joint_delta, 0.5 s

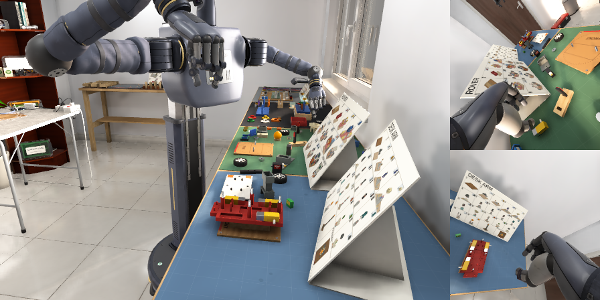R joints 89 77 -58 116 89 -84 24, 470 -330 1143, 0 0 -100, 97 26 0, 16, tips 15 25 124, 15 69 126, 6 44 74, -10 40 66, -22 39 59. L joints 87 134 -109 107 135 -64 -107, 191 522 893, 20 -2 -98, -53 84 -12, 18, tips 15 -24 125, 15 -70 125, 7 -43 74, -10 -41 65, -21 -39 60. Torso joints 679. Base. Camera 980 -722 1216, -71 62 -33, 66 75 0

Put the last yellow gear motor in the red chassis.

R500500500500500500500501t500500500i500500500m500500500l500500500 L544389385414468604514501t500500500i500499500m500500500r500500500l500500500 B500500500
